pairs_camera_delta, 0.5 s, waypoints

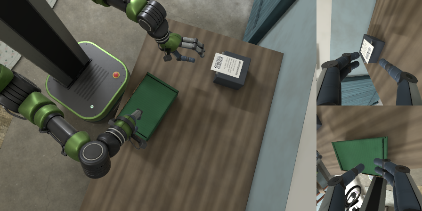R -79 59 786, 20 -9 98, -51 84 18, 21, tips 0 -20 145, 12 18 146, -12 19 147. L 145 -189 867, 88 35 33, -43 27 86, 45, tips 0 32 145, 12 -30 147, -12 -30 146. Base. Camera 929, -1 -21 -98

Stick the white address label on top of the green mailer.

R: position x=+0 y=+1 z=+1 rotation rx=+0.0 ry=+0.1 rz=+0.2 grip=+1 thumb thumb_x=+0 thumb_y=+1 thumb_z=+0 index index_x=+0 index_y=+0 index_z=+0 middle middle_x=+0 middle_y=+0 middle_z=+0 | L: position x=+29 y=-7 z=+31 rotation rx=+9.7 ry=+8.2 rz=+4.3 grip=-1 thumb thumb_x=+0 thumb_y=+0 thumb_z=+0 index index_x=+0 index_y=+1 index_z=+0 middle middle_x=+0 middle_y=+0 middle_z=+0 | base forward=+0 left=+0 turn_left=+0.0
